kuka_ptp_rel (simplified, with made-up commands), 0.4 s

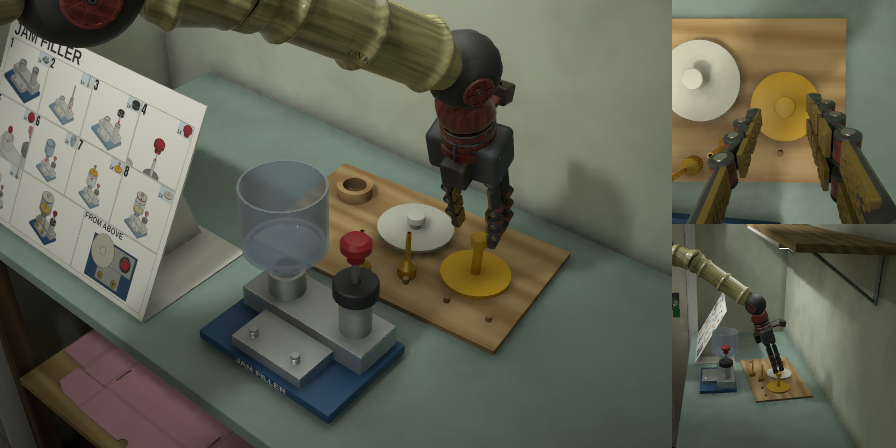R joints 6 66 21 33 14 43 142, 928 -46 119, 31 13 -94, 40 -92 0, 43. Torso joints 408. Camera 282 -686 810, 44 66 -62, 83 -55 0

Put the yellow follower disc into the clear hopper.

PTP_REL {A1 -0.29, A2 5.13, A3 -2.46, A4 -3.19, A5 -0.51, A6 0.36, A7 1.20}
